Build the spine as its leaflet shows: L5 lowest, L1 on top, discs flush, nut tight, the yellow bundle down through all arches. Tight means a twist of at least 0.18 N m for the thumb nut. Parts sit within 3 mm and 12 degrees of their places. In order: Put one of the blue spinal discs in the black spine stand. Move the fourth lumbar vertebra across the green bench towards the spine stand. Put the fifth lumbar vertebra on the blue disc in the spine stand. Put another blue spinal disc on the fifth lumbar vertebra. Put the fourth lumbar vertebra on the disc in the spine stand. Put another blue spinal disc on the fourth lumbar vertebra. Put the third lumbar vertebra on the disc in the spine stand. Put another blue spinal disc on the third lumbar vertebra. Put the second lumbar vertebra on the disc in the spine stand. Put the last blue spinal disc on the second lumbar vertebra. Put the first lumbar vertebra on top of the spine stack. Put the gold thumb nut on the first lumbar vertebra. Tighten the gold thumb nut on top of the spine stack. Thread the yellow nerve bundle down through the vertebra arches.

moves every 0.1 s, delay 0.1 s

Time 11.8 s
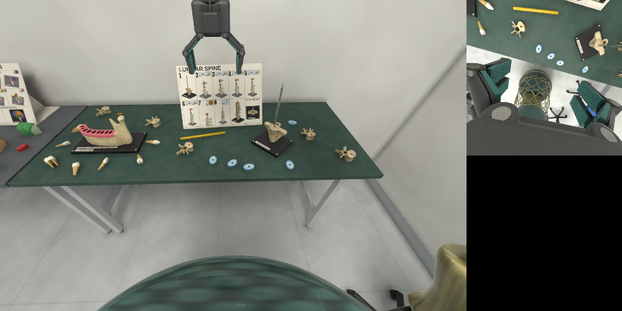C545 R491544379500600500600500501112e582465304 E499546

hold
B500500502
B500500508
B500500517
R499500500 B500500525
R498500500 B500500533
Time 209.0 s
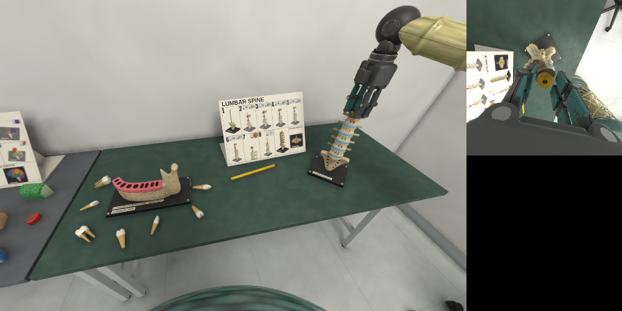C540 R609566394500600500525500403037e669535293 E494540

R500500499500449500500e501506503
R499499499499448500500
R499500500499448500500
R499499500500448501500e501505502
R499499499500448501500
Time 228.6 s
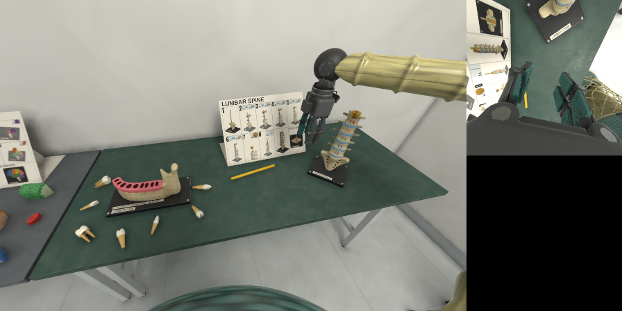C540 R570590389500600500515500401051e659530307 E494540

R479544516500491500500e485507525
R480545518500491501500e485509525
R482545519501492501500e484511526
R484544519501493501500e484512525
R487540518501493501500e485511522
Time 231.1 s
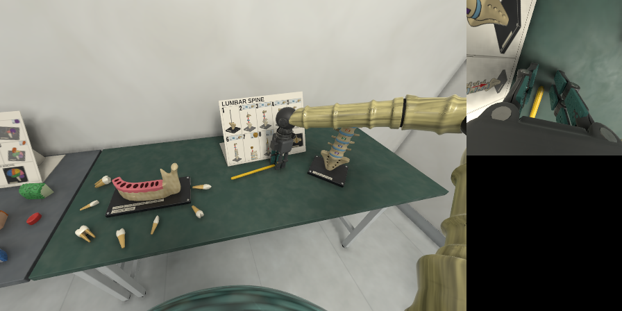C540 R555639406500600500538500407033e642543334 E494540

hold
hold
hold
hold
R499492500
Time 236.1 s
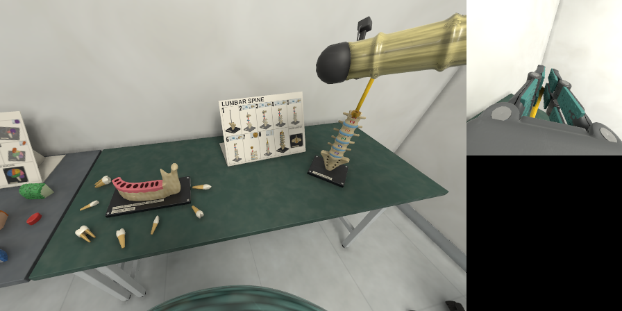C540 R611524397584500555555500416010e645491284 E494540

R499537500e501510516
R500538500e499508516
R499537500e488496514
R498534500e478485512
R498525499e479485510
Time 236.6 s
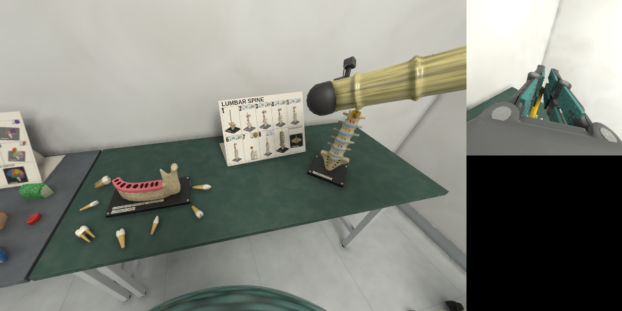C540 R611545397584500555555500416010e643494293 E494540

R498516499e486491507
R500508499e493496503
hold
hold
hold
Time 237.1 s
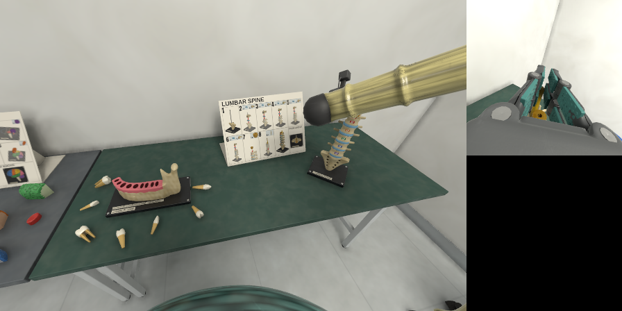C540 R611553397584500555555500416010e636489296 E494540

hold
R500501500e495496500
R499502500e490492501
R498502500e488490501
R499501500e489491500
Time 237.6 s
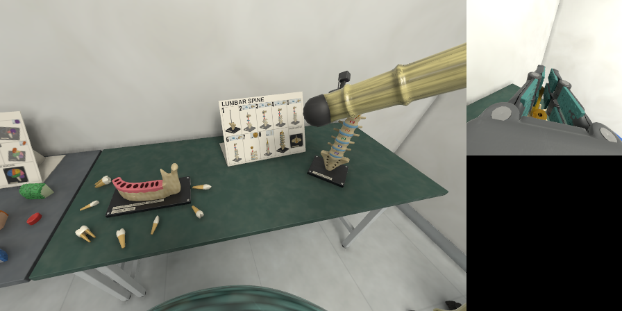C540 R611554397584500555555500416010e634488296 E494540

R500503500e493495501
R500504500
R499505500e494497503
R499505500e490493503
R499505499e488492503
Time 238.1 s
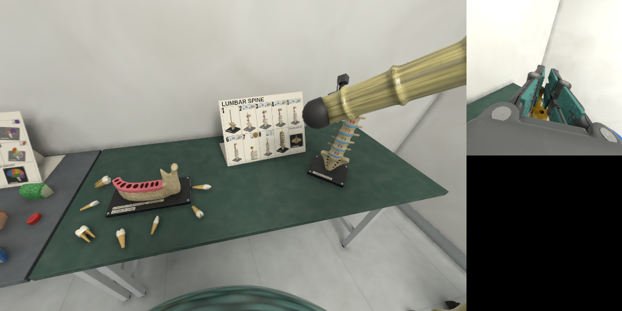C540 R611556397584500555555500416010e630485297 E494540

R499505499e488493502
R499505500e492496502
R500504500
R500505500
R500505500
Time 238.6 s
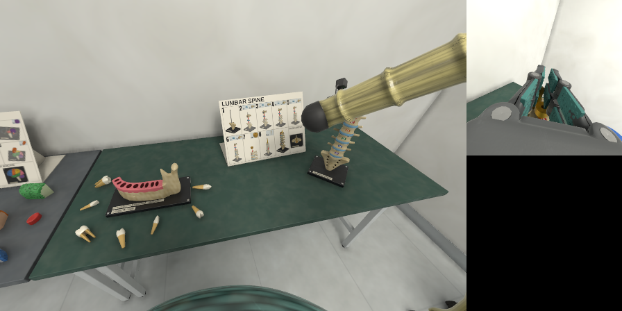C540 R611559397584500555555500416010e626482298 E494540

R499505500
R499505500
R499505500
R500505500
R499500500
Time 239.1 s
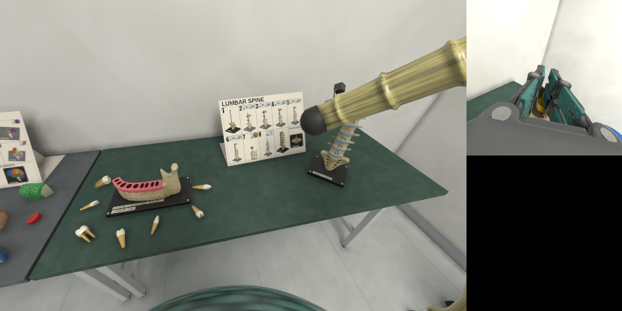C540 R611561397584500555555500416010e625483301 E494540

R500500500
hold
hold
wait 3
R500500499
R500500499499500501500
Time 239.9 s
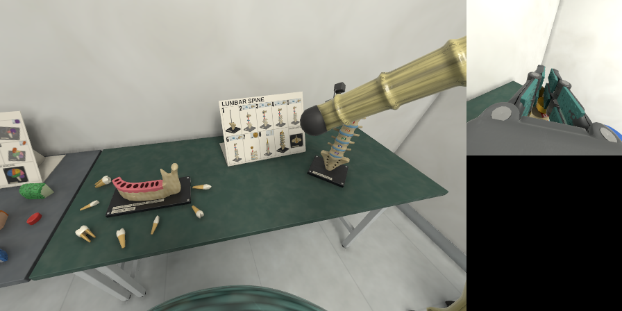C540 R611561397584500555555500416010e625483301 E494540

hold
R499501500
R499501500499500500500
hold
hold
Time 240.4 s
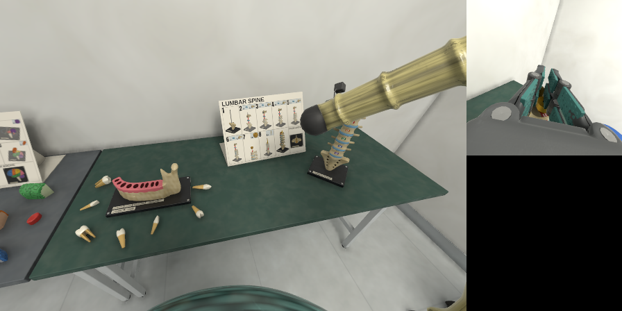C540 R611561397584501555555500416010e626483300 E494540

R500500500500500500500
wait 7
R500500500500500500510
R500500500500500500505
hold
R499499500
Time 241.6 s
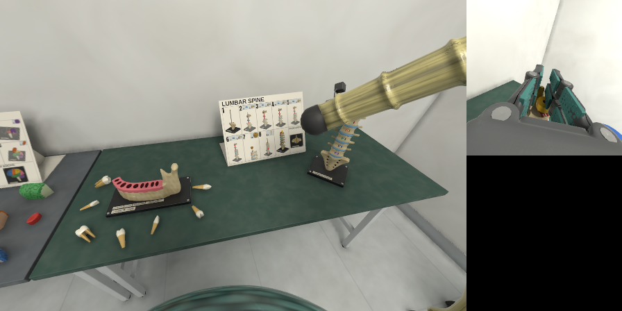C540 R611561397584501555555500416015e626483300 E494540

hold
hold
hold
R500500500500500500515
hold
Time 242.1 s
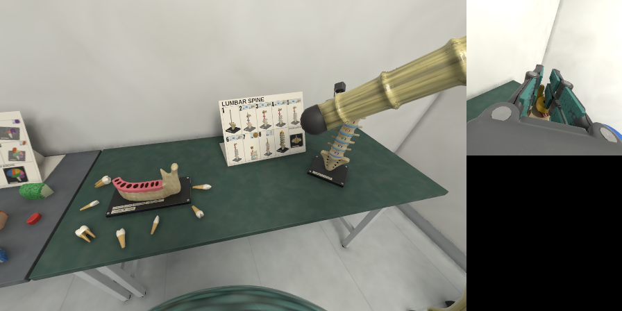C540 R611561397584501555555500416015e626483300 E494540

hold
hold
R499497499500500500520
R499490499
R499484499498500502540
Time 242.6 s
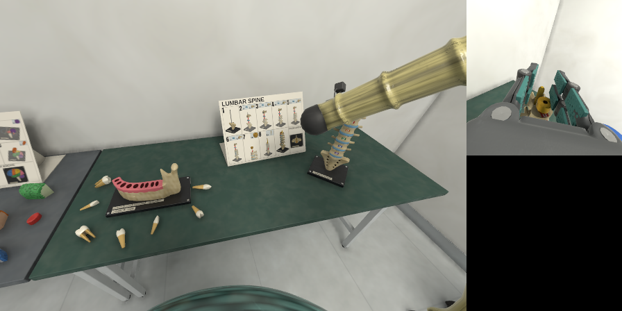C540 R611561397584501555555500416042e626483300 E494540

R497483498495500508535
R494484496492500513500
R493487495490500515500
R493491495490500516500e521506478
R493492496490500516500e521508482
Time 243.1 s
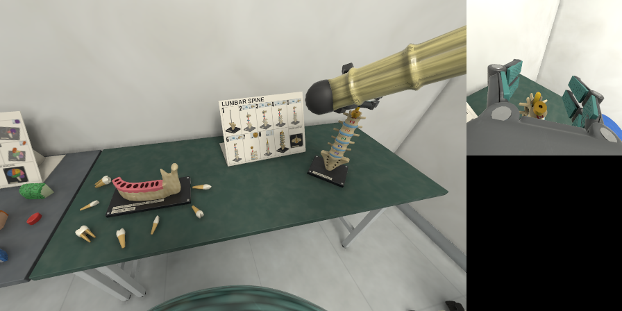C540 R608553396582520553555500416085e631481289 E494540

R493492496489500516500e518508484
R492492496489500516500e516508486
R492492495490500516500e519513490
R493492495490500516500e528525498
R494493496490500516500e532534505
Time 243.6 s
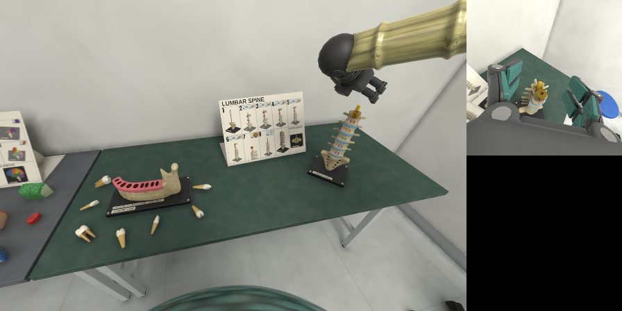C540 R604549393571553546555500416085e641485281 E494540

R495494496490500515500e525531507
R495495497492500512500e514519504
R495495497495500508500e506508502
R497497498497501504500
hold
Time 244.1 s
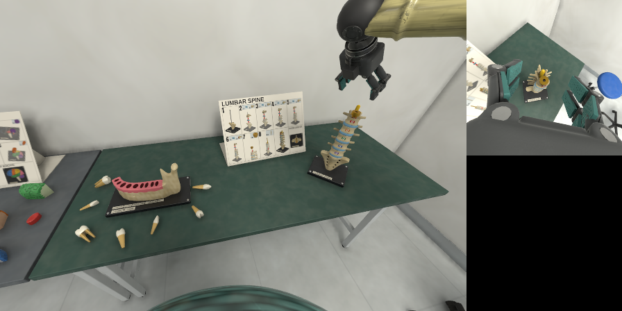C540 R601546391556574537555500416085e651497282 E494540

hold
R499499500500500500500
hold
hold
hold
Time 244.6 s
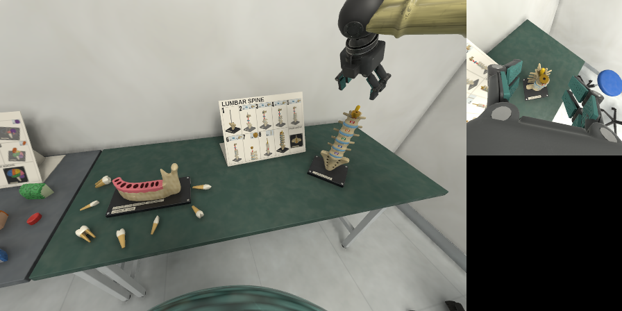C540 R601545391554576535554500416085e651498283 E494540

hold
hold
hold
hold
hold
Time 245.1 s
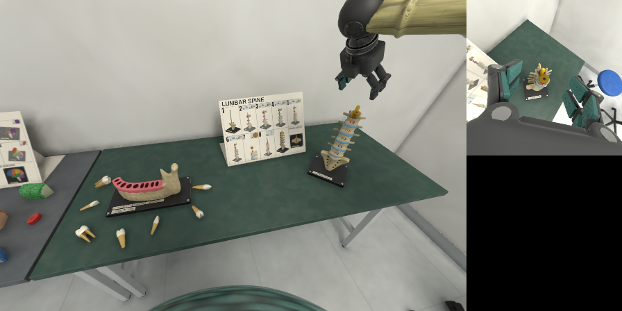C540 R601546391554576535554500416085e651498283 E494540

hold
hold
hold
hold
hold
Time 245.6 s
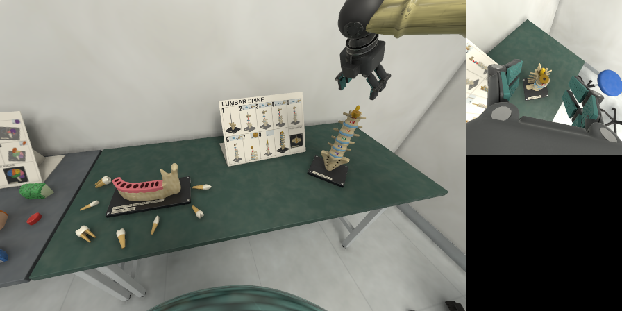C540 R601546391554576535554500416085e651498283 E494540

done
